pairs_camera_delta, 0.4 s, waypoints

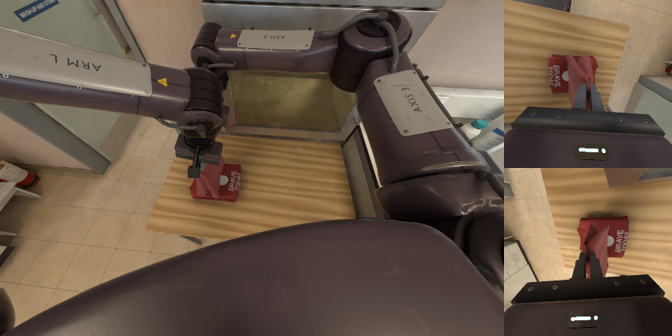R -154 -118 592, -26 53 81, 96 19 19, 7. L -162 -6 522, -26 43 86, -96 -20 -20, 7. Base. Camera 740, 0 -51 -86

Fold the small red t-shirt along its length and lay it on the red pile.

R: position x=-1 y=+0 z=+0 rotation rx=-0.1 ry=+0.0 rz=+0.0 grip=-1 | L: position x=-1 y=+0 z=+0 rotation rx=-0.1 ry=+0.0 rz=+0.0 grip=-2 | base forward=+5 left=+5 turn_left=+0.1
